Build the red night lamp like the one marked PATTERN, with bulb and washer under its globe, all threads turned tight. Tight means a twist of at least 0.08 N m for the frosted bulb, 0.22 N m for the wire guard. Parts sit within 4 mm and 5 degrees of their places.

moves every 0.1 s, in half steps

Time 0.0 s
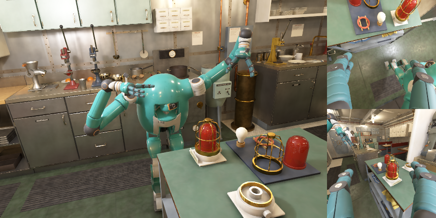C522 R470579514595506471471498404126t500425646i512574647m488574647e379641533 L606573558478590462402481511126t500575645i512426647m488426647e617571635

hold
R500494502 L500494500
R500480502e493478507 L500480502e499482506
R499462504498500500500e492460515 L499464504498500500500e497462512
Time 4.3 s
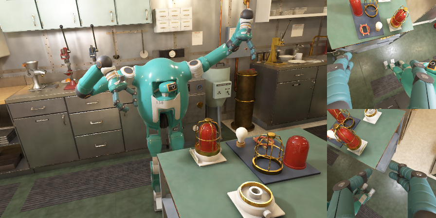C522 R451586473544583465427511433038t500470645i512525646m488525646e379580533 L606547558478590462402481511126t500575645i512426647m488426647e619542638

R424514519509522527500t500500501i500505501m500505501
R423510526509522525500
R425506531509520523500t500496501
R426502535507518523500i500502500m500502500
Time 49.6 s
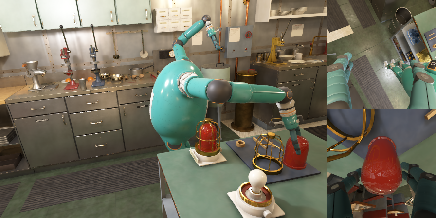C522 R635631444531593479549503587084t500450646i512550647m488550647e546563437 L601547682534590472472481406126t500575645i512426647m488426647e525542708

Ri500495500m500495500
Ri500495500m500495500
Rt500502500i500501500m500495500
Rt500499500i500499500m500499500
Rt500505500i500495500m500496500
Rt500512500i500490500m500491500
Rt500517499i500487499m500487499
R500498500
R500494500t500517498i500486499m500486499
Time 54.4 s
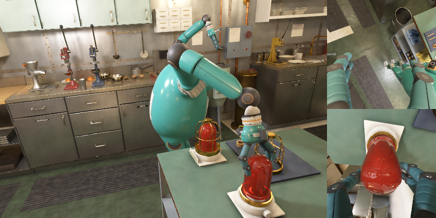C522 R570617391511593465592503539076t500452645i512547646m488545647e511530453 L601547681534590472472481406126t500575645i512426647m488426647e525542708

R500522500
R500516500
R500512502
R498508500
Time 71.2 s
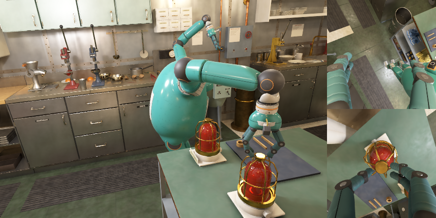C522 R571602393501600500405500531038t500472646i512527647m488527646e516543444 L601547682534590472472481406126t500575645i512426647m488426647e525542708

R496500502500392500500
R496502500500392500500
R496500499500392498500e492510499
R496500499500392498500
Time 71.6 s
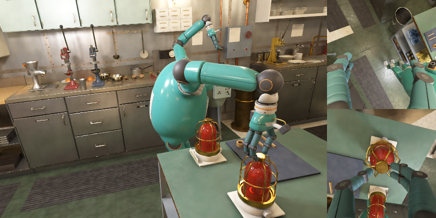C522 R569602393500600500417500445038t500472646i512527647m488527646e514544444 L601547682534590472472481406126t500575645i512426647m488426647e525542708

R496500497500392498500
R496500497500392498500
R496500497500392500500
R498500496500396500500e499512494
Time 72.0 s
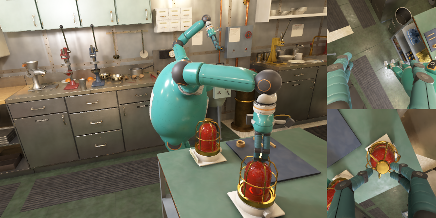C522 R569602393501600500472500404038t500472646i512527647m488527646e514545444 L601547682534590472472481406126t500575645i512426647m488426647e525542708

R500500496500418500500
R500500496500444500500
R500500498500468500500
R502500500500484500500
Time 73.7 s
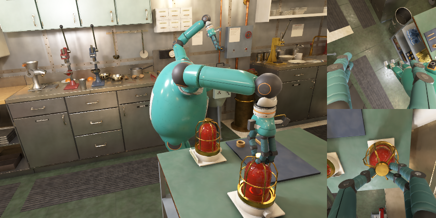C522 R568605392501600500517500401026t500478646i512525647m488517647e514546443 L601547682534590472472481406126t500575645i512426647m488426647e525542708

R503500506500592500500t500508498i500494499m500495498
R503500508500606502500t500514495i500490497m500491496e500498502
R503502506500608502500
R504502503500610500500t500513495i500490497m500489495
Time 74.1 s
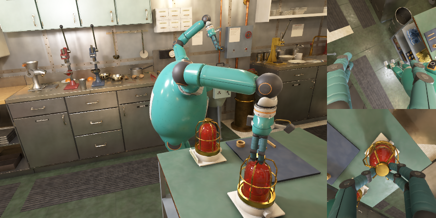C522 R569605393500600500439500421022t500480645i512523646m488516647e514545444 L601547681534590472472481406126t500575645i512426647m488426647e525542708

R504500501500610500500t500515495i500488497m500487495
R504500501500610500500t500516494i500488496m500487495
R506500501500610500500e504498500
R506500499500610500500
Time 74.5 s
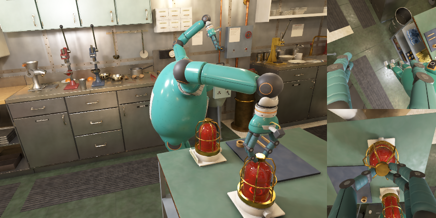C522 R570605393501600500401501489022t500481645i512523646m488516647e515543444 L601547682534590472472481406126t500575645i512426647m488426647e525542708

R504500498500610500500
R504500498500610502500
R504500498500610502500
R503500496500610500500t500517493i500487496m500486495e506500499
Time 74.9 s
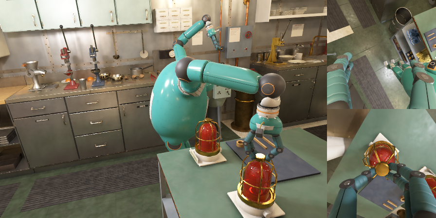C522 R571605392500600500423500564022t500481645i512523646m488516646e517542444 L601547681534590472472481406126t500575645i512426647m488426647e525542708

R501500496500610500500
R500500496500610500500t500518492m500486494
R499500494500610502500i500486495m500486494
R498500496500610502500t500521491i500484495m500484493
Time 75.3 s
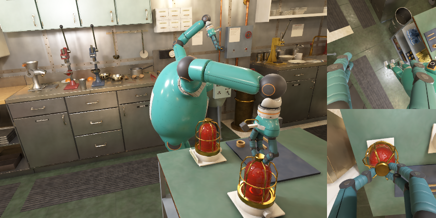C522 R571605391500600500494500600021t500481645i512523646m488515646e519541445 L601547681534590472472481406126t500575645i512426647m488426647e525542708

R498500496500610500500t500522490i500483494m500483493e504498498
R496500497500610500500
R496500497500610500500
R496500499500610502500
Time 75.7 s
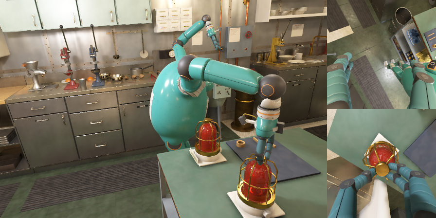C522 R571605390501600500560500580021t500481645i512523646m488515646e519540445 L601547681534590472472481406126t500575645i512426647m488426647e525542708

R496500499500610502500
R494500501500608500500e500494502
R494500501500608500500
R494500503500610500500
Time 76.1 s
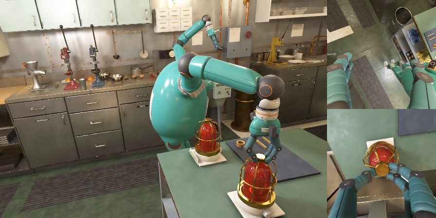C522 R570606390501600500600499503021t500481645i512523646m488515646e520538446 L601547681534590472472481406126t500575645i512426647m488426647e525542708

R496500502500602502500
R498500502500566500500
hold
R500500500502504500500
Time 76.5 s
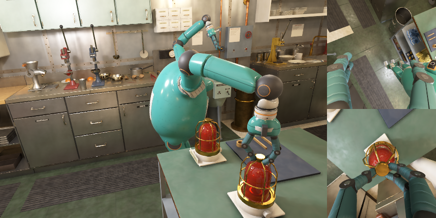C522 R569606390501600500593499464021t500481645i512522646m488515646e520536447 L601547682534590472472481406126t500575645i512426647m488426647e525542708

hold
hold
R500494502t500517493i500487496m500487495
R500488502500498500500t500506498i500495499m500496499
R500486500500492500500t500499500i500501500m500501500
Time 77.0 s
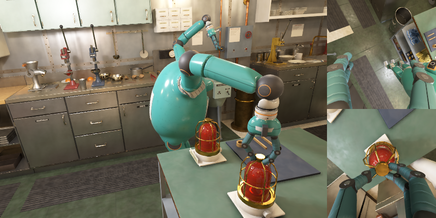C522 R569605390500600501594500465022t500480645i512523647m488515647e521536447 L601547681534590472472481406126t500575645i512426647m488426647e525542708

R500486500498482500500t500498500i500502500m500502500
R502490502498462500500t500497500i500503500m500504500
R502498502500442500500t500496500i500504500m500504500e495510495
R504502500500424500500t500494500i500505500m500511500
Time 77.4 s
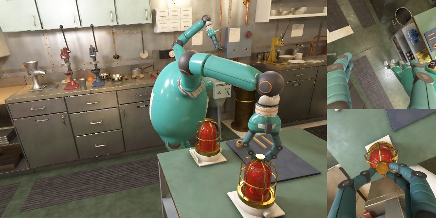C522 R569603391500600500600500490029t500477645i512526647m488519647e520537447 L601547682534590472472481406126t500575645i512426647m488426647e525542708

R504502498500412500500t500495500i500502500m500512500
R504500500500408500500i500499500m500507500
R504500501500408500500m500502500
R504500501500408500500t500499500i500499500m500499500
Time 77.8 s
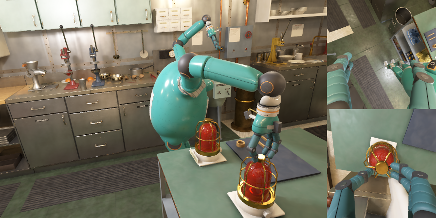C522 R570603390500600500584500554039t500472645i512528647m488528647e520539446 L601547682534590472472481406126t500575645i512426647m488426647e525542708

R504500501500406500500e495512495
R504500501500406500500
R502500504500406500500
R502500504500408500500
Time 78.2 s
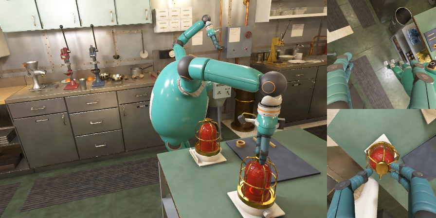C522 R571603391500600500531500595039t500472645i512528647m488528647e519540445 L601547681534590472472481406126t500575645i512426647m488426647e525542708

R502500504500410498500
R500500504500428500500
R498500502500448500500
R500500502500470500500
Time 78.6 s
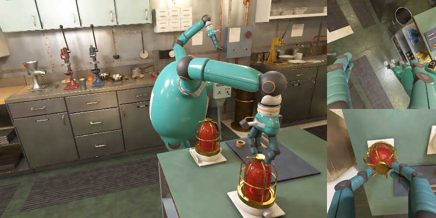C522 R571603392500600500482500598039t500472645i512528647m488528647e518541445 L601547682534590472472481406126t500575645i512426647m488426647e525542708

R500500502500484500500
hold
R500500500
hold
hold
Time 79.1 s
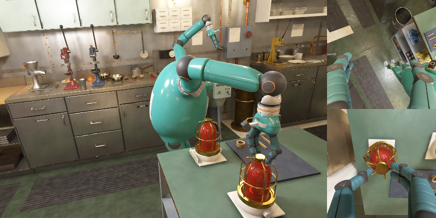C522 R571603392500600500471500596039t500472645i512528647m488528647e518541445 L601547682534590472472481406126t500575645i512426647m488426647e525542708

R500508498502504500500t500505500i500495500m500495500
R502516498502506500500e500510496
R502514498500506500500t500505500i500495500m500495500
Rt500505500i500494500m500495500
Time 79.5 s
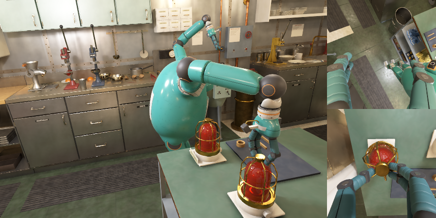C522 R571606391500600500474500597029t500477645i512524647m488523647e518542444 L601547681534590472472481406126t500575645i512426647m488426647e525542708

R500500500500504500500t500505500i500499500m500495500
R500500500500508500500t500505500m500495500
R500500498500516500500t500500499m500495500
R500500498500528500500t500499500m500495500
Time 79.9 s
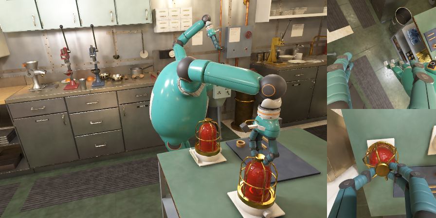C522 R571606391500600500480500598025t500479646i512524647m488518647e518542444 L601547681534590472472481406126t500575645i512426647m488426647e525542708

R500502498500558500500t500502499i500497499m500499499
R500502496500588500500t500512496i500491497m500493497
R497502494500602502500t500519493i500485496m500487495
R495500495500604502500t500523490i500482494m500483493e502496502
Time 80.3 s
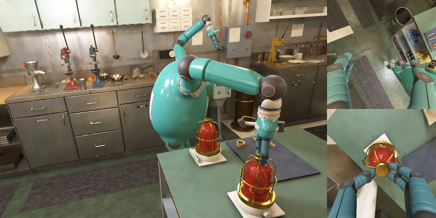C522 R571606390500600500544500590022t500481645i512523647m488516646e520540445 L601547681534590472472481406126t500575645i512426647m488426647e525542708

R496500497500606500500i500482494
R496500497500606500500t500521491
R496500499500604502500
R496500499500602502500
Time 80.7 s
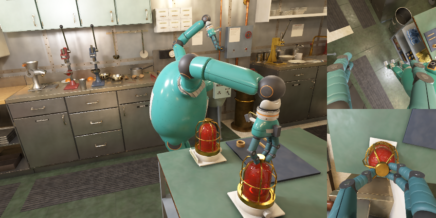C522 R570606390500600500594500534021t500481645i512522647m488516646e520539445 L601547682534590472472481406126t500575645i512426647m488426647e525542708

R496500500500590500500e499496504
R496500500498574500500t500522490i500481493
R496500500500556502500t500523489m500483493
R498500500500542502500
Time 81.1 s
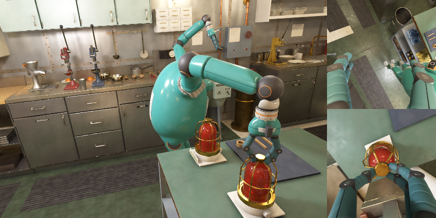C522 R569606390500600500599500485021t500481645i512522646m488516646e520538446 L601547682534590472472481406126t500575645i512426647m488426647e525542708

R498500500500526500500
Rt500523490
hold
hold
hold
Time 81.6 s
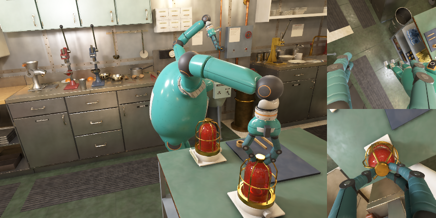C522 R569606390501600500598499479022t500481645i512522646m488517646e520537446 L601547682534590472472481406126t500575645i512426647m488426647e525542708

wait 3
R498500500t500512495i500491497m500491497
R498498500t500501500i500499500m500499500
R498494500t500498500i500501500m500501500
R498490500t500497500i500502500m500502500
R498478500500502500500t500496500i500503500m500503500
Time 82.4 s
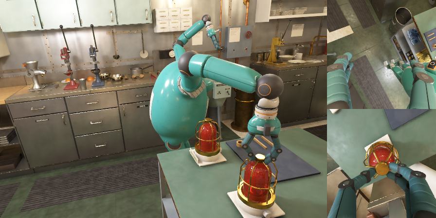C522 R569604390501600500598499478027t500478645i512525647m488519646e520537447 L601547681534590472472481406126t500575645i512426647m488426647e525542708

R497464504498496500500t500492500i500507500m500509500
R494454517494482499500t500485500i500516499m500517500
R490452533490466497500t500478500i500522499m500523500e455472528
R483456557484446498500t500474500i500525500m500527500e431464543
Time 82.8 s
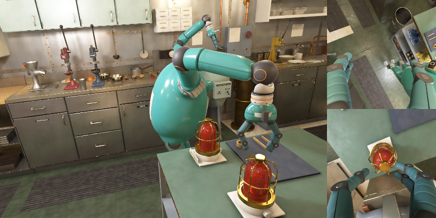C522 R567595395502600494600498496065t500459646i512543647m488539647e515533450 L601547681534590472472481406126t500575645i512426647m488426647e525542708

R476466569478432501500t500473500i500526500m500528500e418464554
R481480555482444500500t500477500m500522500
R490492533490466501500i500513499m500516499e462498521
R494496519494480503500t500492499e468520502
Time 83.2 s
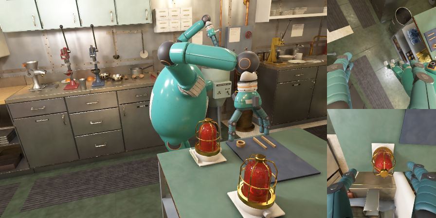C522 R564591405505598483595500531116t500433646i512566647m488566647e501528459 L601547682534590472472481406126t500575645i512426647m488426647e525542708

R496498517496482502500e464542488
R494496519494480501500i500501500e461558479
R492494519494480501500e463570474
R492494519494482503500e471578473
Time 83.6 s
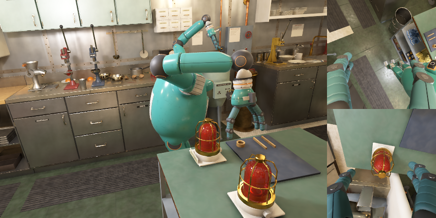C522 R563590409507598480590502543120t500431645i512568646m488568647e493539456 L601547682534590472472481406126t500575645i512426647m488426647e525542708

R496498519494482503500e482588470
R496496519492480503500e492598467
R494496517492482503500e504606467
R496496513494486503500e524608467
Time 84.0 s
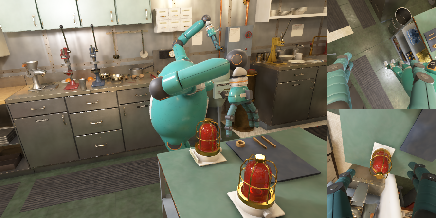C522 R561589413508597475583508556121t500430645i512568647m488568647e491560449 L601547682534590472472481406126t500575645i512426647m488426647e525542708

R499496512496488502500e540598469
R503494510498492500500e530560482
Re511518495
hold
